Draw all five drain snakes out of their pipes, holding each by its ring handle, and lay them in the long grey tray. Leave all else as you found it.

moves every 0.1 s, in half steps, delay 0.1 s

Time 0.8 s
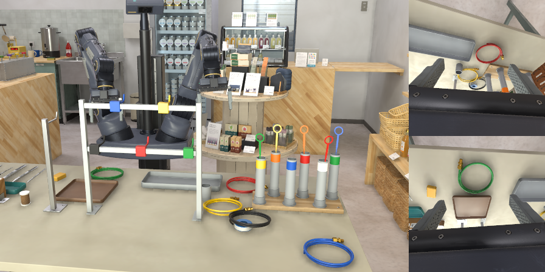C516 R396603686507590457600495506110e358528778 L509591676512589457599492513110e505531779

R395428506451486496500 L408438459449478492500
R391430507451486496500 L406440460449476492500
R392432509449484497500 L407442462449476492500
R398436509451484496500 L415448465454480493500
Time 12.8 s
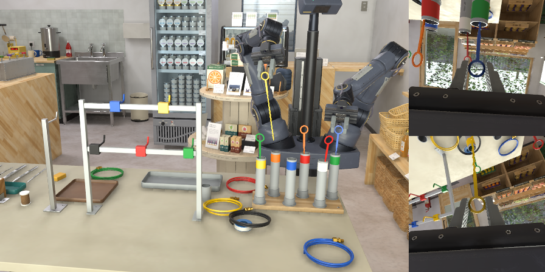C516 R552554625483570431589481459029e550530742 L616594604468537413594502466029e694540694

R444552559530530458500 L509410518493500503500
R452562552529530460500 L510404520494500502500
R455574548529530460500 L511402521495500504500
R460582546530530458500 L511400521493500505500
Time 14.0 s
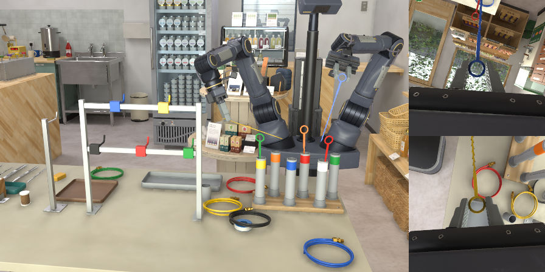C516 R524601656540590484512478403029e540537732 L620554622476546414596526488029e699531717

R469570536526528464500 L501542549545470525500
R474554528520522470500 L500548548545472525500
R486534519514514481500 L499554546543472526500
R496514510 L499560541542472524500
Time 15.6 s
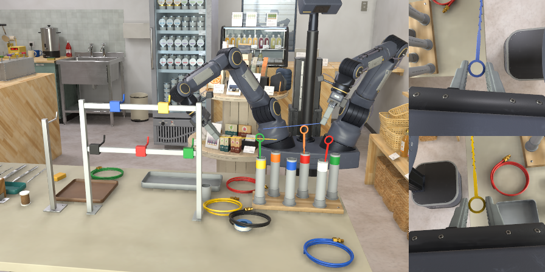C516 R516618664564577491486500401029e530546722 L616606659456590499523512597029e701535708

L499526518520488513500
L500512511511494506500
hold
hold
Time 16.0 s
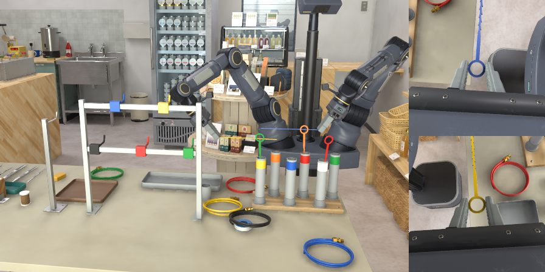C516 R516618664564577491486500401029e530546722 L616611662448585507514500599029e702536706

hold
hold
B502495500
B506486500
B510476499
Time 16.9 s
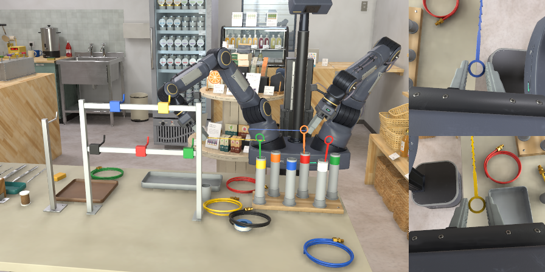C516 R502618660563577491486500401029e515546719 L601611658448585507515500599029e687536702

B524443498
B525439498
B525438498
B526437498
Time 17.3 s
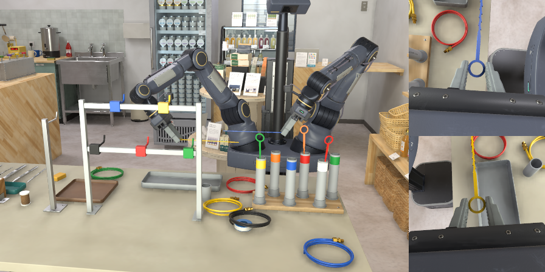C516 R475618654563577490485500401029e489546713 L574611651449585508515500599029e661536695

B526439498
B524443498
B522448499
B519455499
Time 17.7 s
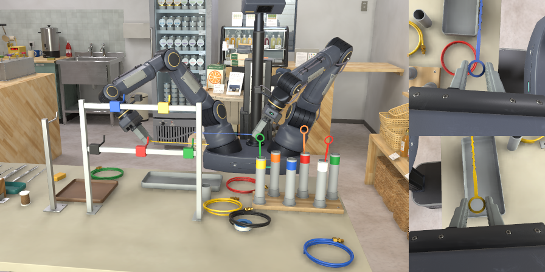C516 R443619647564577490485500401029e455546705 L543611644449586508516500599029e628536686

B515464499
B511472499
B507482499
B504492500
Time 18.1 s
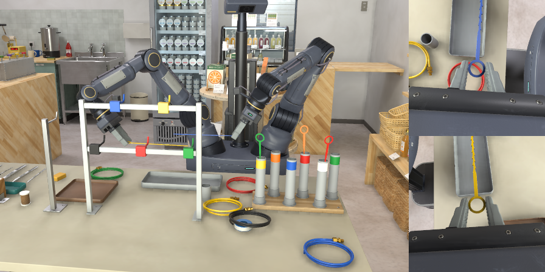C516 R428618644564577490484500401029e442546702 L527611640449586508516500599029e614536683

hold
hold
hold
hold
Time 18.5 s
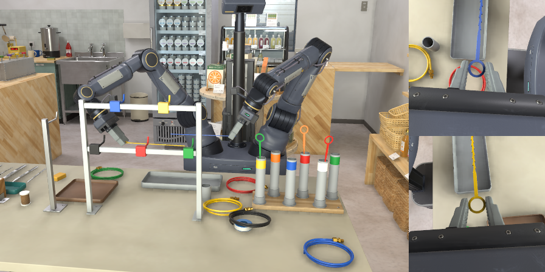C516 R427618643563577490484500401029e442546702 L527611640449585508516500599029e614536683

R514512498 L492518501
R533526497501502502500 L481540501499502498500
R552546494500504504500 L466564501499504496500
R568564492500504504500 L452586500498504494500
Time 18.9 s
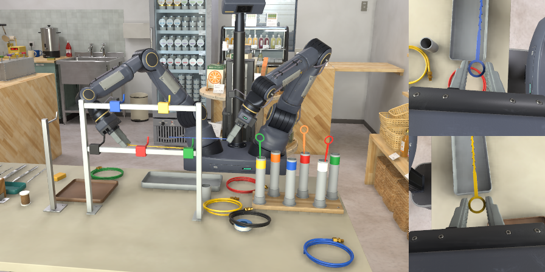C516 R430621643563577490484500401029e442546702 L524615640449586509517500599029e612537679

R578574490500504504500 L446600500498504494500
R580576489502504506500 L451600501499504496500
R564576493502504506500 L468590502499504498500
R546574496500504504500 L484580502499502498500e467536451
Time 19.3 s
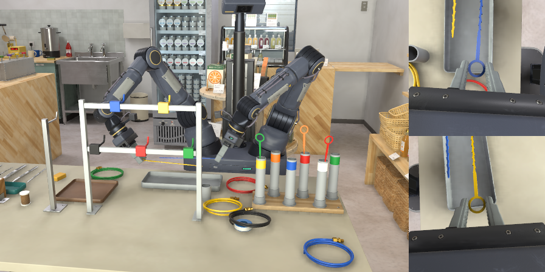C516 R446637640560579488481500402029e445544700 L513636640453588510520500598029e601544664

R525564498 L494570502
R509552501 L500558500
R501540502 L502542499
R501526502 L501528502
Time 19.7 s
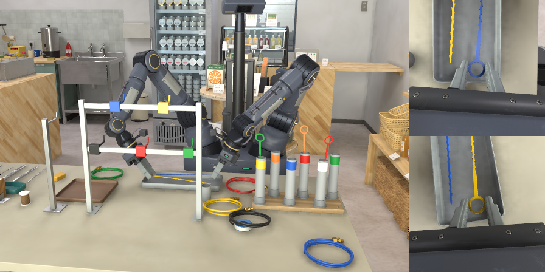C516 R452651640559580487479500402029e444548695 L511651639454588510521500598029e595550655

R501512502 L501514504
hold
L503498501
hold
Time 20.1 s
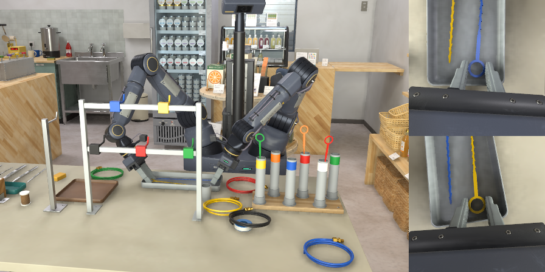C516 R452655640559580487479500402029e442550693 L511655640454588510521500598029e594552654

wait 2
R501498502500500500510 L501498502500500500510
R501498502500500500509 L501498502500500500509
hold
R503498501
hold
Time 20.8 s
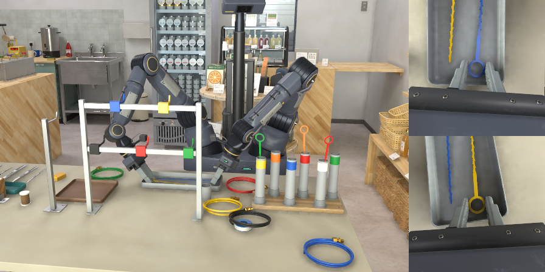C516 R452655640559580487479500402029e443550693 L511655640454588510521500598037e594552654

hold
R501486502 L503488501
R501464502 L503468501
R503438501498500501510 L504440500498500501510
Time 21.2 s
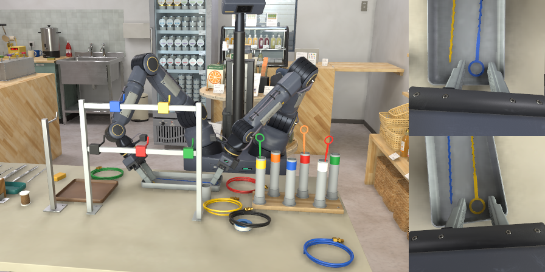C516 R452654640559580487479500402038e443549694 L511655640454588510521500598038e594552654

R506414500499498503500 L507418501497502499500
R516400496494492511500 L531412496493508494500e535464549
R533396491486484525500 L567422490487516488500e548464556
R552396485482476535500 L596432487480524482500e552464565
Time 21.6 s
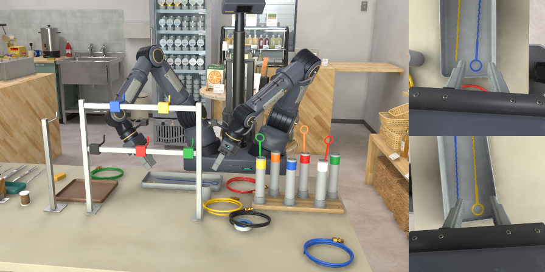C516 R453637639556582487482497402048e449541702 L514639639456589509524502597040e599544663

R565400480480472541500 L611438485477528479500
R575418476478472541500 L612442483477528479500
R591432470476472542500 L613442480476528477500
R601448468477474539500 L612442483476528477500
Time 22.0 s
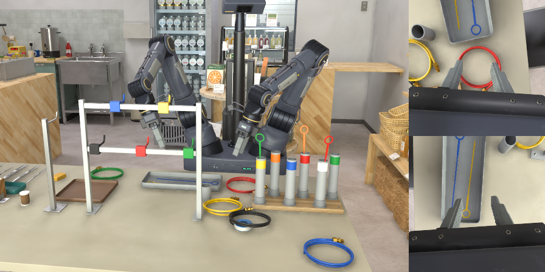C516 R466617635533593482504480402048e459532717 L536625635469595500543514589048e611537679

R607456465479474539500 L613440480476528477500
R607462465480476536500 L611442481476528477500
R611462464478474537500 L613440480476528477500
R611462466479474539500 L613438480476528477500
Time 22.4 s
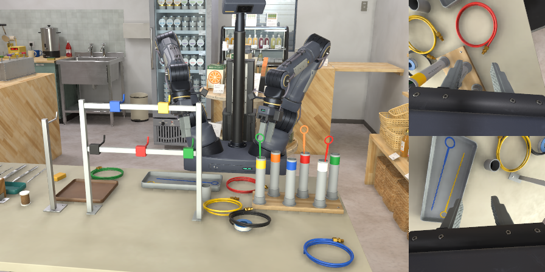C516 R492606626507595470534469411048e467530715 L563610630485598485565521573048e617531702

R609460467479476539500 L609438482474528478500
R611460464478474537500 L610438479474528478500
R612458463478474537500 L609438477473528476500
R611460464479476539500 L598440460472530474500
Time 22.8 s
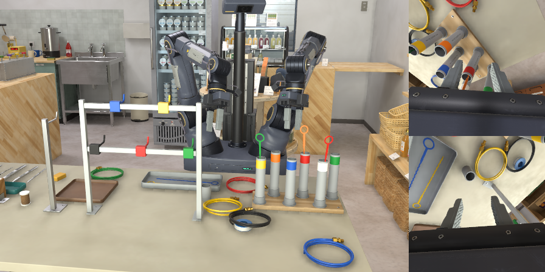C516 R513598619490589457556469423048e476529708 L584599626494595471580522556048e617530715

R609460465478476537500 L580444435472534473500
R609460460476474538500 L554454409470536473500
R608460457477472539500 L520468389470534473500
R588476445478472541500 L496482379471530475500
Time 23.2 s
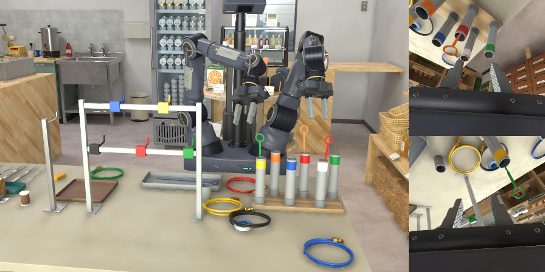C516 R537589610475576440577478440048e496532699 L602587613502587451594515530048e616530718

R553500429476472542500 L482492382475526480500
R520514427479476534500 L481504404481520486500
R496518443486484523500 L486518439488510492500
R487516467493490514500 L492518469
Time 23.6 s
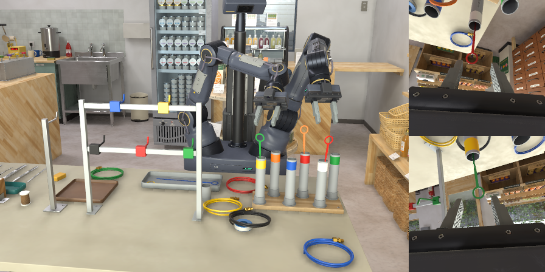C516 R552588596469557424591495459048e513539692 L601586588503577436600503509048e618532701

R488508487 L494510490
R496500500498498501500
hold
hold
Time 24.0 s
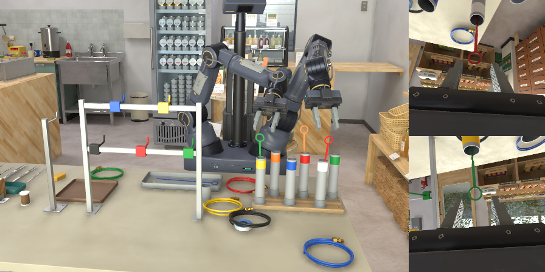C516 R550590591469552420593500463048e514540690 L600588583503575434600502508048e618533697

hold
hold
R494498502 L497498503
R492498501 L494498502
hold
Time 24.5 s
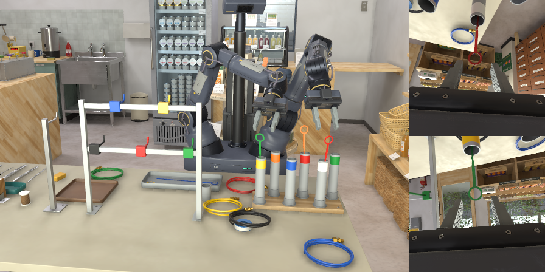C516 R550590591469552420593500464048e513540690 L600588583503575434600502508048e618533697

hold
hold
R495508493500502500500 L499508492502500499500
R491516482500504500500 L499520481
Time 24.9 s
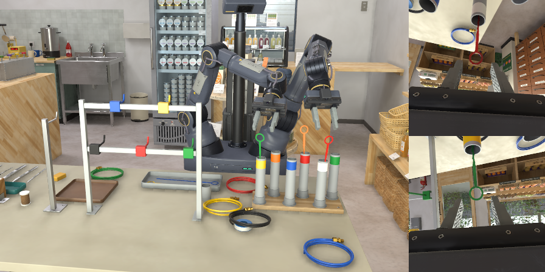C516 R549590591469552420593500464048e513540690 L599588583503575434600502508048e618533697

R488520475500504500500 L498528475503500501500
R486518476500504500500 L499526477503500501500
R488514481 L499522481
R490510485499500498474 L498518486499500498474
